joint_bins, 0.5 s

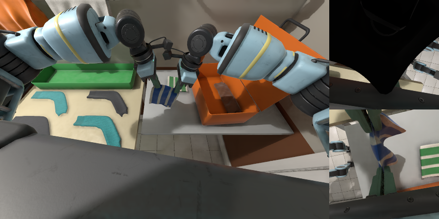R joints 113 16 -85 85 95 -81 -32, 517 12 949, -5 26 -97, 98 19 0, 3. L joints 117 36 -85 104 95 -78 -13, 504 95 980, 5 -28 -96, -98 -18 0, 3. Torso joints 414. Base. Head 9 57. Camera 179 11 1307, 53 9 -84, 16 -99 0

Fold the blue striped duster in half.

146 112 115 119 128 106 137 2 126 130 129 130 127 131 128 0 128 128 128 128 128 128
